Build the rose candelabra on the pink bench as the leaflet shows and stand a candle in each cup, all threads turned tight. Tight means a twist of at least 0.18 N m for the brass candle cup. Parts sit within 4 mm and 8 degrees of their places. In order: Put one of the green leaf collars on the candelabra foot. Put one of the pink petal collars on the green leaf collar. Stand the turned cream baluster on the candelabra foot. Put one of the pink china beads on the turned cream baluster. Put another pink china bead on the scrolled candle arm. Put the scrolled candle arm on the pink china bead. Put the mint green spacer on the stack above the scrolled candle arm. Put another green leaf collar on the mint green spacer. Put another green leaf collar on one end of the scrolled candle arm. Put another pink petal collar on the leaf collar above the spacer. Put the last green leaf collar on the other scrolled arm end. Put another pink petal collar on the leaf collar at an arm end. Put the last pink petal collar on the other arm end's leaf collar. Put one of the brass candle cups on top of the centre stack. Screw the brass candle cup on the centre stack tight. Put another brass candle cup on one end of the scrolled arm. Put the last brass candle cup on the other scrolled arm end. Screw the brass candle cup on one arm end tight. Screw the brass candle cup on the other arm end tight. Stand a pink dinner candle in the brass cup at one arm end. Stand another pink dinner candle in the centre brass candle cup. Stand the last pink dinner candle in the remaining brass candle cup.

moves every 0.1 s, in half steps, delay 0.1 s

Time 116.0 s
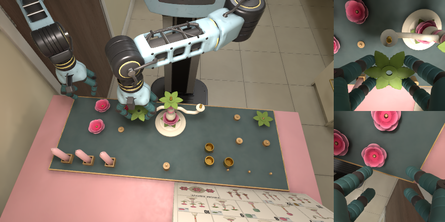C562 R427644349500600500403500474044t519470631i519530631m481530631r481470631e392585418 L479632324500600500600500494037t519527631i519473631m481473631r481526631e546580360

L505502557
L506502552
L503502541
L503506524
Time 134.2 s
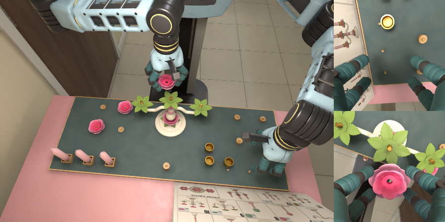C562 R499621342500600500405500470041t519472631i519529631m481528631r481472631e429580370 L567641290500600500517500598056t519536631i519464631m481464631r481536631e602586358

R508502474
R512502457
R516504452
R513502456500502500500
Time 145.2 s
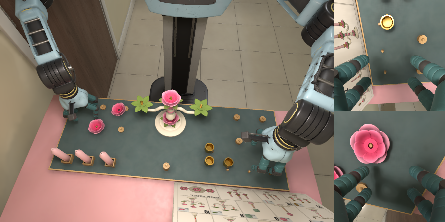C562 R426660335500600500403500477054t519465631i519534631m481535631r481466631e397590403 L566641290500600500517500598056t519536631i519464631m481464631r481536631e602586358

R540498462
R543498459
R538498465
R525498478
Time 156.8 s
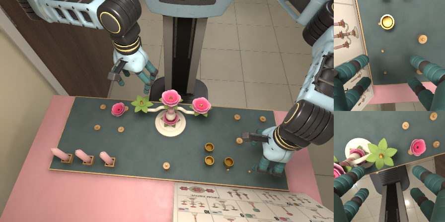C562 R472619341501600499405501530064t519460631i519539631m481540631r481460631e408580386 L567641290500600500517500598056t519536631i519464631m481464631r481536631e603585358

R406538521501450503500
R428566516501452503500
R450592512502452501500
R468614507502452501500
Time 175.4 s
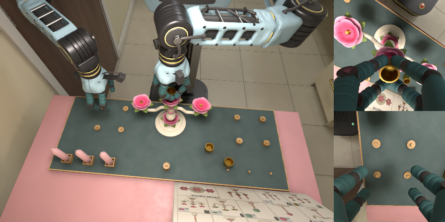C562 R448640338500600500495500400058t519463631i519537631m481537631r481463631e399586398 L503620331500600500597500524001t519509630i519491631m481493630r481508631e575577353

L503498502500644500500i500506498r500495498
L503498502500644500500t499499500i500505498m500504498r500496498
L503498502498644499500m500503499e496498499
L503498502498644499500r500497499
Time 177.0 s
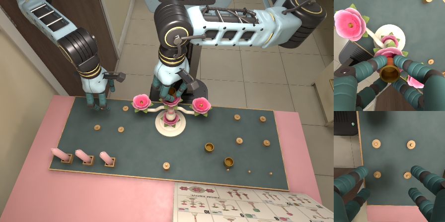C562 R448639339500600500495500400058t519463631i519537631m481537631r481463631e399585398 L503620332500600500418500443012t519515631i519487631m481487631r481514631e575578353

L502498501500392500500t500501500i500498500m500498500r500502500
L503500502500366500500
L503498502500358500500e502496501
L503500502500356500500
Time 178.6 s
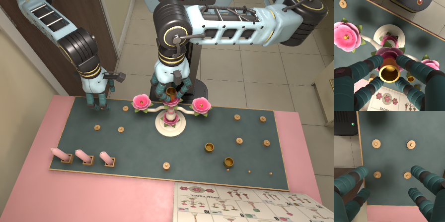C562 R448639339500600500495500400058t519463631i519537631m481537631r481463631e399586398 L503619332500600500585500552017t519516631i519484631m481484631r481517631e575577353

L503500502500356500500
L503500502500356500500
L503500502499356502500
L503498502499356502500e498498499
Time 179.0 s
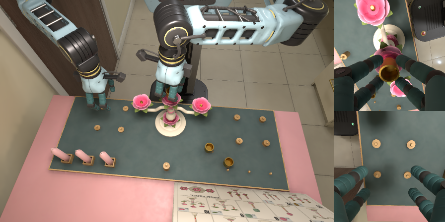C562 R448639339500600500495500400058t519463631i519537631m481537631r481463631e399585398 L503620332500600500519500598017t519516631i519484631m481484631r481517631e575577353

L502498501500356500500
L502498501500356500500
L501500503500354500500t500495500i500504500m500505500r500496500e497492501
L502500504500354500500
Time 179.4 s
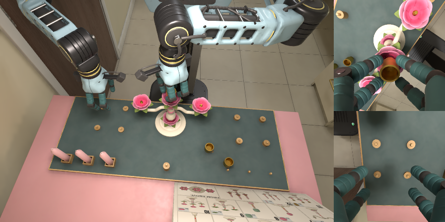C562 R448639339500600500495500400058t519463631i519537631m481537631r481463631e399585398 L503619331500600500440500580016t519516631i519484631m481484631r481517631e575577353

L503498502500380500500t500495500i500504500m500505500r500496500
L503498502500426500500t500497500i500504500m500504500r500496500
Lt500498499i500503499m500504499r500497499
Lt500495498i500508497m500508497r500492497
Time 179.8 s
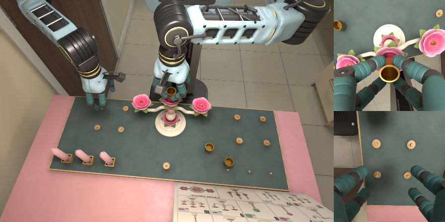C562 R448639339500600500495500400058t519463631i519537631m481537631r481463631e399585398 L503619331500600500404500528006t519511631i519489631m481490631r481512631e575576353

Lt500494497i500508496m500509496
Li500507497r500493497
L503498502499498502500i500505498r500495498
L503498502499496502500
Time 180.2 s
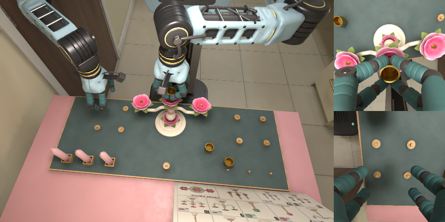C562 R448639339500600500495500400058t519463631i519537631m481537631r481463631e399585398 L503620331500600500404500528000t519509630i519492629m481492630r481508629e575576353

L503498502500492500500
L502498501500490500500
L501500503500496500500
L501500503500538500500
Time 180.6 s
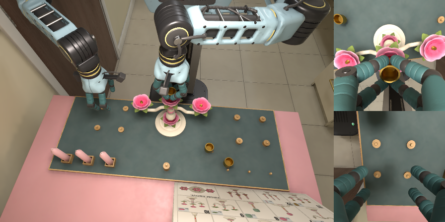C562 R448639339500600500495500400058t519463631i519537631m481537631r481463631e399585398 L503620331500600500403500524000t519508630i519492629m481492630r481508629e575576353

L503500502500586500500
L503500502500624500500t499496499i500506498r500494498
L503500502499638502500t499496499i500507497m500507497r500493497e498500499
L502500504499644502500t499495498i500508496m500509496r500492496
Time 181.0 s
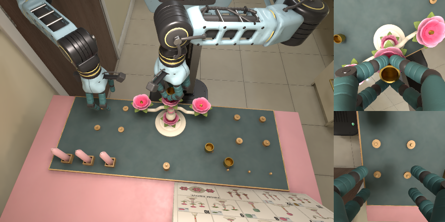C562 R448639339500600500495500400058t519463631i519537631m481537631r481463631e399585398 L503620331500600500439500579000t519507630i519492629m481493630r481508629e575577353

L503498502500644500500i500509496r500491496
L503498502500644500500i500508497m500508496r500492497
L503498502500644500500
L502498504500644500500e497496501
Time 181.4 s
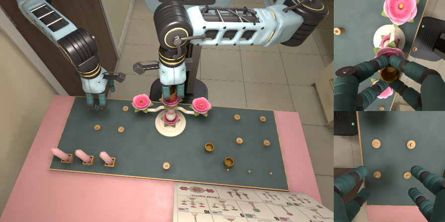C562 R448640339500600500495500400058t519463631i519537631m481537631r481463631e399585398 L503620331500600500508500600000t519507629i519492629m481494629r481508629e575577353

L503500502500646500500
L503500502500646500500i500507497m500507497r500493497
L503498502500646500500t500497499r500494497
L503498502500644500500
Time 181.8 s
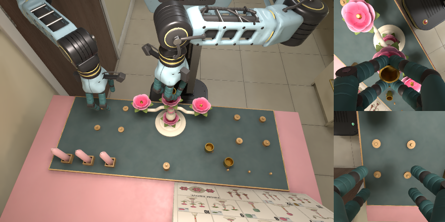C562 R448639339500600500495500400058t519463631i519537631m481537631r481463631e399586398 L503620331500600500579500561000t519507629i519492630m481493630r481508629e575577353

L503500502500644500500e496500499
L503500502500644500500t499497499i500506497m500506497
L503500502500644500500r500495498
L503500502500644500500
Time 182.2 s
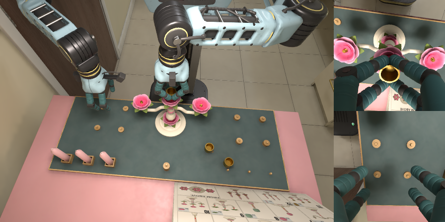C562 R448639339500600500495500400058t519463631i519537631m481537631r481463631e399585398 L503620331500600500598500482000t519507629i519492629m481493630r481508629e575578353

L503498502500644500500i500506498e502496501
L503498502500646500500
L503498502499646502500m500505498
L503500502500644500500t499498499i500506498
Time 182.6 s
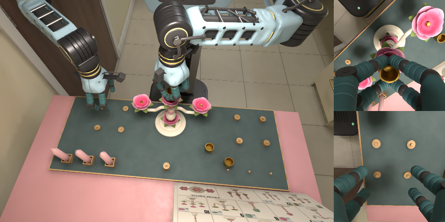C562 R448639339500600500495500400058t519463631i519537631m481537631r481463631e399585398 L503620331500600500553500415000t519507630i519492630m481493630r481508629e575577353

L503500502500644500500i500505498
L503500502498644499500r500496498
L503500502499646502500m500505498e500496500
L503500502499646502500
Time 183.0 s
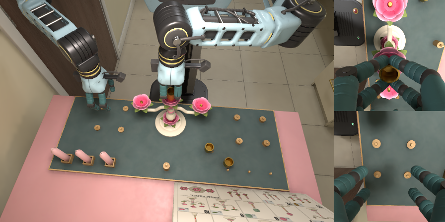C562 R448639339500600500495500400058t519463631i519537631m481537631r481463631e399585398 L503620332500600500463500407000t519507630i519492630m481493630r481508629e575578353

L503498502500638500500
L503498502500602500500t500501500i500501499m500501499r500498499
L502498501500560500500t500505501i500496501m500495501r500503501
L503498502499528502500t500508501i500493501m500491501r500507501
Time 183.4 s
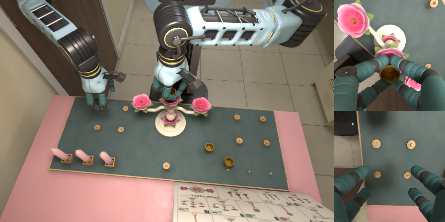C562 R448639339500600500495500400058t519463631i519537631m481537631r481463631e399586398 L503620332500600500420501439001t519508630i519491630m481492630r481509630e575578353

L503498502499508502500t499508501i500492501m500491501r500507501
L503498502499462502500t499506501i500493501m500492501r500507501
L502498501500414500500t500502501i500497501m500497501r500503501
L502498501500376500500e496496499
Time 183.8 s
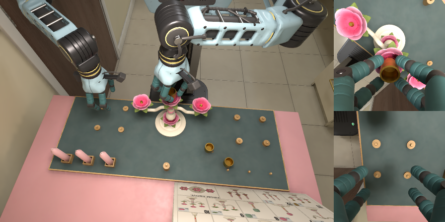C562 R448639339500600500495500400058t519463631i519537631m481537631r481463631e399586398 L503620331500600500430500429017t518517631i519484631m481483631r481516631e575578353

L501498503500360500500
L502498504500356500500
L503500502500356500500e502496501
L503500502500356500500
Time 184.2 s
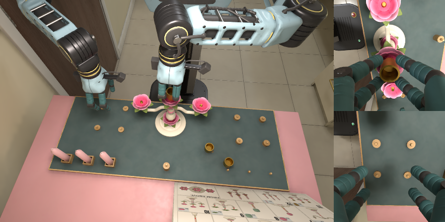C562 R448640339500600500495500400058t519463631i519537631m481537631r481463631e399585398 L503620332500600500514500401017t519516632i519484632m481484631r481517631e575578353

L502500501500356500500
L502498501502356501500
L502498501502356501500
L503498502500356500500e502496501
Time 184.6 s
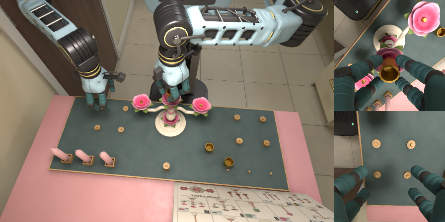C562 R448639339500600500495500400058t519463631i519537631m481537631r481463631e399585398 L503620331500600500576500435017t519516632i519484632m481484631r481517631e575578353

L503500502500356500500
L503498502500354500500
L503498502500354500500
L503498502500356500500e500498500
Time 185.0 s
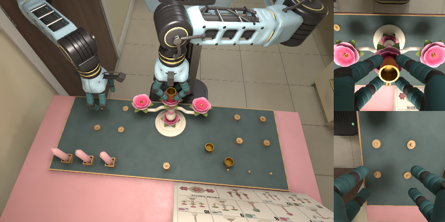C562 R448639339500600500495500400058t519463631i519537631m481537631r481463631e399586398 L503620331500600500599500513017t519516632i519484632m481484631r481517631e575577353

L502500501500364500500
L501500503499402502500
L502500504499446502500
hold
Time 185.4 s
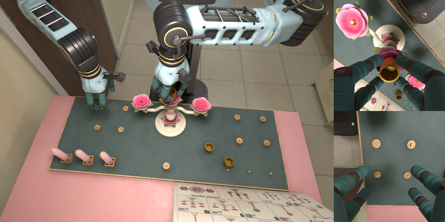C562 R448639339500600500495500400058t519463631i519537631m481537631r481463631e399585398 L503620332500600500573500569017t519516632i519484632m481484631r481517631e575577353

hold
hold
hold
L502500501500454500500
L502500501500408500500
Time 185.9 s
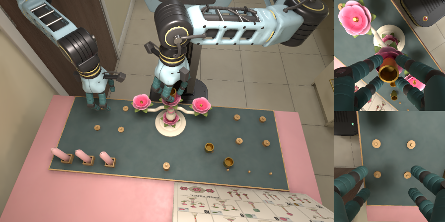C562 R448639339500600500495500400058t519463631i519537631m481537631r481463631e399585398 L503620332500600500571500571017t519516632i519484632m481484631r481517631e575577353

L502498501500370500500e497496501
L503498502500360500500
L503498502500356500500
L503500502500356500500e502494501
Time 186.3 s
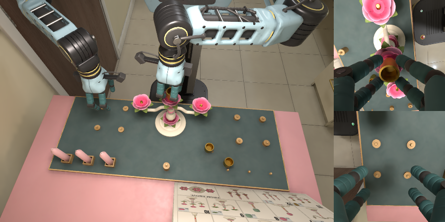C562 R448639339500600500495500400058t519463631i519537631m481537631r481463631e399585398 L503620332500600500508500600017t519516632i519484632m481484631r481517631e575577353

L503500502500356500500
L502498501499356502500t500494500i500506500m500506500r500494500
L502498501499356502500
L502498501499362502500i500506500m500506500
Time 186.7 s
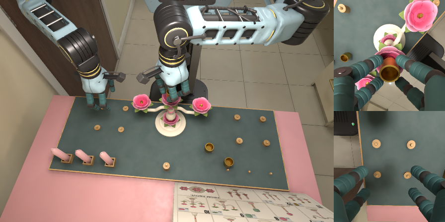C562 R448639339500600500495500400058t519463631i519537631m481537631r481463631e399586398 L503620331500600500432500573012t519514632i519486632m481486632r481514631e575576353

L502500504500398500500t500496498i500505498m500505498r500496498
L502500504500438500500t500494497i500509496m500509496r500492496
L502500504500470500500
L503500502500492500500r500494498
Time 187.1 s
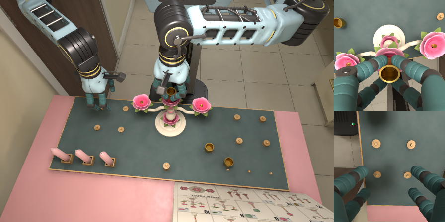C562 R448639339500600500495500400058t519463631i519537631m481537631r481463631e399586398 L503620331500600500403500526001t519509630i519492630m481491630r481509630e575577353

L503498502500538500500t500495498i500507497m500507497r500494498e502492501
L503498502500588500500t499494498i500508497m500508497r500492497
L502498501500624500500m500508497
L502498501500640500500t499496499m500506498
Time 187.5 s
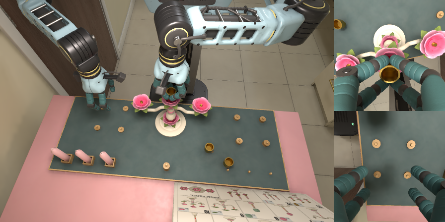C562 R448639339500600500495500400058t519463631i519537631m481537631r481463631e399586398 L503620331500600500413500549000t519507630i519492630m481493630r481508630e575576353

L503498502500644500500i500506497m500505498r500494498
L502498504500644500500t500498499i500505498m500504498r500495498e500504500
L502500504500644500500i500503499m500502499r500497499
L503500502500644500500t499500499i500502499m500501499r500498499
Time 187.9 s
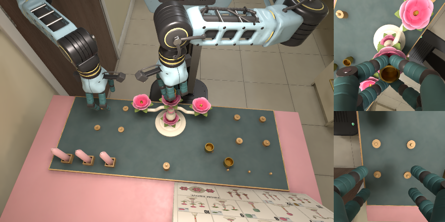C562 R448639339500600500495500400058t519463631i519537631m481537631r481463631e399585398 L503620331500600500477500597000t519507630i519492630m481493630r481508630e575577353

L503500502500644500500t499500500i500501499m500501500r500499500e502498501
L503500502500646500500
L503498502500646500500t500498500i500504499m500503499r500497499
L503498502500644500500t500498499i500506498m500504498r500496498
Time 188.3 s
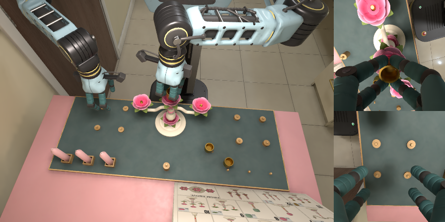C562 R448640339500600500495500400058t519463631i519537631m481537631r481463631e399586398 L503620331500600500557500582000t519508630i519491630m481492630r481509630e575577353

L503500502500644500500i500505498
L503500502500644500500i500504499m500502499r500497499e500500500
L503500502500644500500t499500500i500503499r500498499
L503498502500644500500t499499500
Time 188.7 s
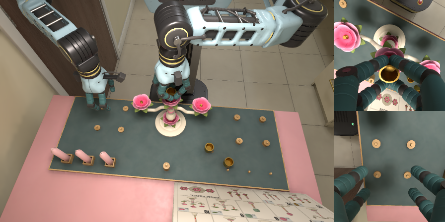C562 R448639339500600500495500400058t519463631i519537631m481537631r481463631e399585398 L503620331500600500600500503000t519507630i519491631m481492630r481508630e576578353

L503500502500644500500i500504498m500503499r500497499
L503500502500646500500e497502501
L503500502500646500500r500498499
L503498502498646499500i500503499m500502499
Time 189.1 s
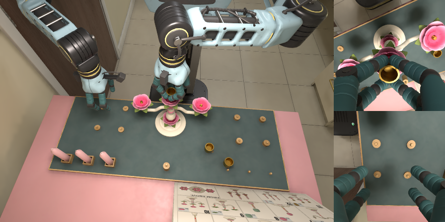C562 R448640339500600500495500400058t519463631i519537631m481537631r481463631e399586398 L503620331500600500577500436000t519507630i519491630m481492630r481508630e575578353

L503498502498644499500e496498499
L503500502498644499500t500500499
L503500502500644500500i500502499r500498500
L503500502500644500500
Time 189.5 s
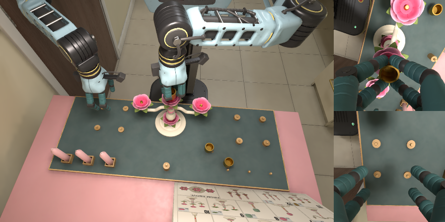C562 R448639339500600500495500400058t519463631i519537631m481537631r481463631e399585398 L503620331500600500504500400000t519507630i519491630m481492630r481509630e575578353

L503498502500644500500t499498499i500505498m500504498r500496498e502498501
L503498502500638500500t499496499i500507497m500506498r500494497
L503498502500602500500t499499500i500503498m500502499r500497498
L503498502500562500500t500505501i500497500m500496500r500503500
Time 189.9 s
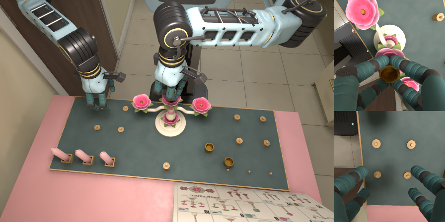C562 R448639339500600500495500400058t519463631i519537631m481537631r481463631e399585398 L503620332500600500426501433000t519507630i519492630m481493630r481509630e575578353

L503498502499530502500t500508501i500492501m500492501r500507501
L503496502499508502500t500508501i500492501m500491501r500507501
L502496501499462502500t500506501i500493502m500492502r500507502
L502498501500414500500t500502501i500497501m500496501r500503501
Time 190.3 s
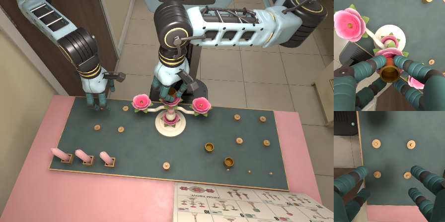C562 R448639339500600500495500400058t519463631i519537631m481537631r481463631e399585398 L503620332500600500418500442014t519515631i519485631m481486630r481514631e575578353

L501500503500376500500m500499500e497496501
L501500503500360500500
L503498502500356500500
L503498502500364500500
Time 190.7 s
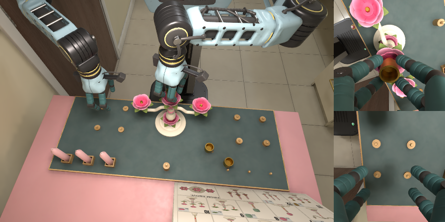C562 R448639339500600500495500400058t519463631i519537631m481537631r481463631e399585398 L503620332500600500473500404017t519516632i519483631m481484631r481516631e575578353

L503500502500402500500t500500499
L502500501500446500500
hold
hold
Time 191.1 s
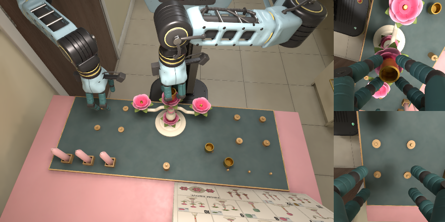C562 R448639339500600500495500400058t519463631i519537631m481537631r481463631e399585398 L503620331500600500525500403017t519516631i519483631m481484631r481516631e575578353

hold
hold
L502498504500454500500e502492501
L503498502500408500500
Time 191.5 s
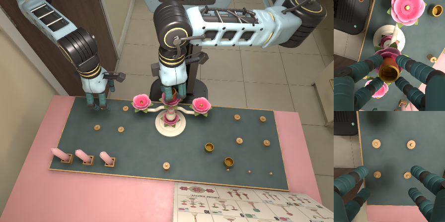C562 R448639339500600500495500400058t519463631i519537631m481537631r481463631e399585398 L503620331500600500531500405017t519516631i519483631m481484631r481516631e575578353

L503498502500370500500
L503500502499360502500
L503500502499356502500
L503500502499356502500e498500499
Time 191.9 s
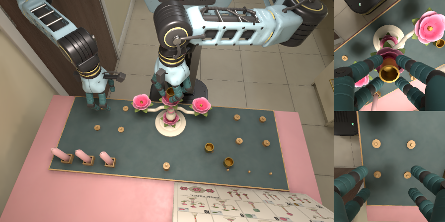C562 R448639339500600500495500400058t519463631i519537631m481537631r481463631e399586398 L503620332500600500588500453017t519516631i519483631m481484631r481516631e575578353

L502498501502356501500
L502498501502356501500
L502500501502356501500e502494501
L503500502500356500500
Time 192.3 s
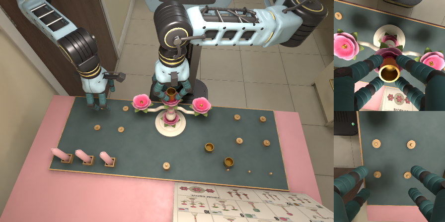C562 R448640339500600500495500400058t519463631i519537631m481537631r481463631e399585398 L503620331500600500594500533017t519516631i519483631m481484631r481516631e575578353

L503498502500356500500
L502498504500356500500
L502498504499356502500
L503500502500356500500
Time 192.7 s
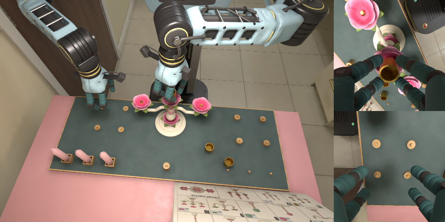C562 R448639339500600500495500400058t519463631i519537631m481537631r481463631e399585398 L503620332500600500539500592017t519516631i519483631m481484631r481516631e575577353

L503500502500354500500e500496500
L502498501500354500500
L502498501500356500500
L502498501499356502500t500496501i500506500m500504501r500494500
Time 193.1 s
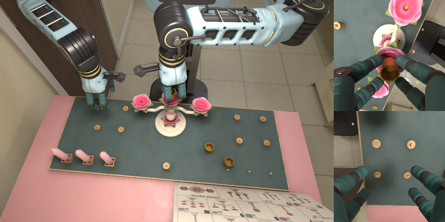C562 R448639339500600500495500400058t519463631i519537631m481537631r481463631e399585398 L503620331500600500457500590017t519516631i519483631m481484631r481516631e575577353

L503498502500356500500e502494501
L503500502500362500500t500496500m500505500
L503500502500398500500i500503499m500503499r500497499
L501500503498438499500t500494498i500508497m500508497r500492497
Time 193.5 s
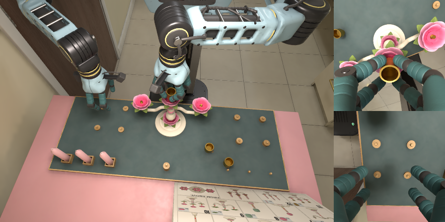C562 R448639339500600500495500400058t519463631i519537631m481537631r481463631e399586398 L503620331500600500406500535007t519512631i519489631m481488631r481511631e576576353

L502500504498470499500t500492497i500512495m500512495r500488495
L503500502500492500500t500491496i500513494m500512494r500487494
L503500502500538500500t500495498i500509496m500509496r500491496
L502500501500588500500m500507498
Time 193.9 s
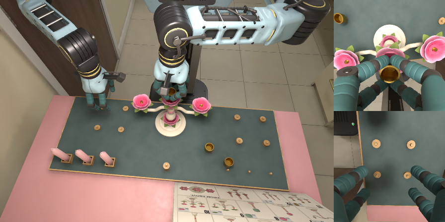C562 R448639339500600500495500400058t519463631i519537631m481537631r481463631e399586398 L503620331500600500404500527000t519508629i519493630m481493629r481507630e576576353

L502498501500624500500i500507497m500506498r500493497
L502498501500640500500i500508496m500507497r500492496e496502499
L502498504500644500500i500508497r500492497
L502500504499646502500i500507497m500506497r500493497
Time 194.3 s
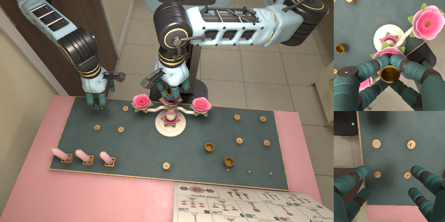C562 R448639339500600500495500400058t519463631i519537631m481537631r481463631e399585398 L503620331501600500448500585000t519508630i519493630m481493630r481507630e575577353

L502498504500644500500
L503498502500644500500t499497499i500506497m500505498r500494497e500500500
L503500502500644500500
L503500502500646500500t499498499i500506498r500494498
